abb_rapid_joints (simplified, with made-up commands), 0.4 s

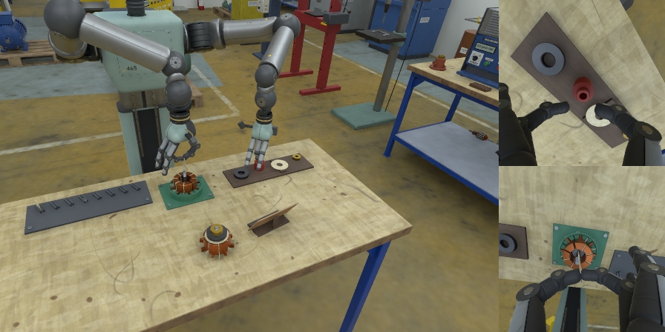R joints 118 3 -120 92 -60 27 -104, 517 19 158, -1 0 -100, 23 -97 0, 0, tips 0 -10 128, 23 77 145, 0 5 130, -23 78 145. L joints 114 57 -129 113 -67 4 98, 473 335 76, 1 0 -100, -71 71 -1, 34, tips 0 27 129, 23 -103 129, 0 -25 131, -23 -103 129. Torso joints 749. Base. Camera 1402 -196 771, -73 38 -57, 43 90 5
T_ROB_R: MoveAbsJ [118.0,2.5,-120.3,92.1,-60.2,27.3,-103.9], v10, fine, tool0;
T_ROB_R: g_MoveTo 0.0;
T_ROB_R: Set_thumb [0.0,-9.6,128.3];
T_ROB_R: Set_index [23.0,77.3,145.2];
T_ROB_R: Set_middle [0.0,5.1,130.2];
T_ROB_R: Set_ring [-23.0,78.2,144.6];
T_ROB_L: MoveAbsJ [113.9,56.6,-129.0,112.9,-67.4,4.2,97.7], v10, fine, tool0;
T_ROB_L: g_MoveTo 33.9;
T_ROB_L: Set_thumb [0.0,26.9,129.2];
T_ROB_L: Set_index [23.0,-102.8,128.8];
T_ROB_L: Set_middle [0.0,-24.7,130.9];
T_ROB_L: Set_ring [-23.0,-102.9,128.7];
Set_torso [748.7];
Set_base [0.0,0.0,0.0];

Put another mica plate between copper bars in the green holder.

T_ROB_R: MoveAbsJ [114.7,-1.6,-122.8,88.6,-56.8,25.2,-111.6], v150, fine, tool0;
T_ROB_R: Set_thumb [0.0,-7.6,126.4];
T_ROB_R: Set_index [23.0,77.4,145.1];
T_ROB_R: Set_middle [0.0,-0.5,127.1];
T_ROB_R: Set_ring [-23.0,77.8,144.8];
T_ROB_L: g_MoveTo 33.6;
T_ROB_L: Set_thumb [0.0,27.2,128.7];
T_ROB_L: Set_index [23.0,-103.1,128.3];
T_ROB_L: Set_middle [0.0,-24.6,131.0];
T_ROB_L: Set_ring [-23.0,-102.5,128.3];
Set_base [0.1,0.1,0.0];
